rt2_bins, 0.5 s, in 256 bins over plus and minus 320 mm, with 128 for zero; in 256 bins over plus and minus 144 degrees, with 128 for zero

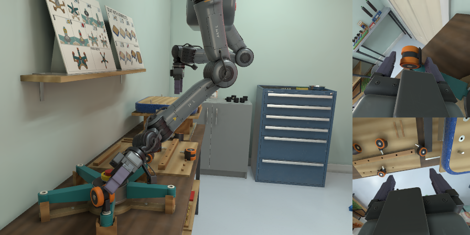R 170 -330 312, 0 0 -100, 0 -100 0, 94. L 239 557 124, 33 83 -44, 55 -55 -63, 79. Base. Camera -43 1246 474, 14 -97 -19, -99 -14 3

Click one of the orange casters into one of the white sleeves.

0 128 128 128 128 128 128 0 129 130 129 96 137 137 41 128 128 128
